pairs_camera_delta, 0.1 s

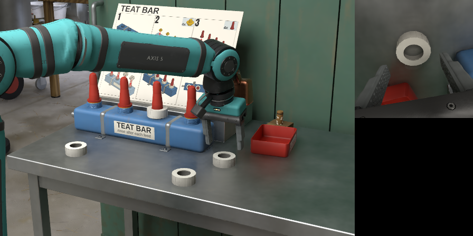R 117 58 1433, 12 85 51, -88 -14 44, 74. Camera 583, -1 -95 -32

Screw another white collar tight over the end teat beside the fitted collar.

position x=-1 y=+16 z=+5 rotation rx=+0.0 ry=+0.0 rz=+0.1
